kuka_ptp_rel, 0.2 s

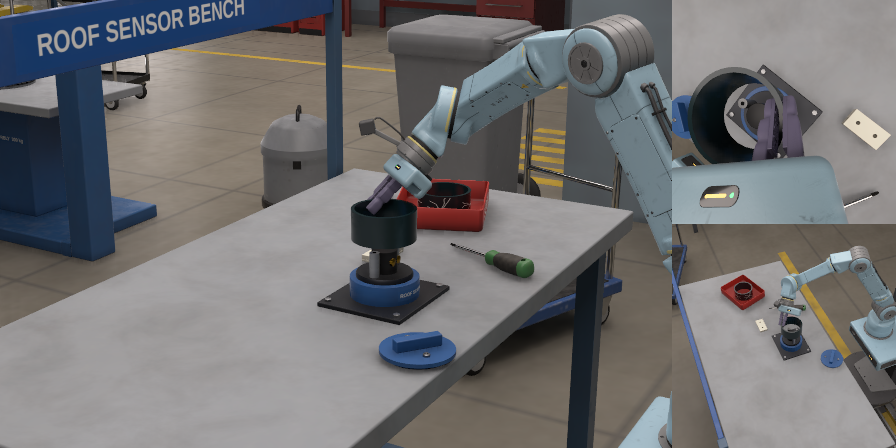R joints 7 26 -12 96 43 63 63, 640 -32 144, 48 52 -71, 74 -67 1, 6. Torso joints 432. Camera -229 1456 681, 51 -80 -31, -85 -53 -1

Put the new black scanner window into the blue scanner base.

PTP_REL {A1 0.26, A2 0.66, A3 0.35, A4 0.84, A5 1.27, A6 -1.00, A7 -1.25}
GRIP(3.6)
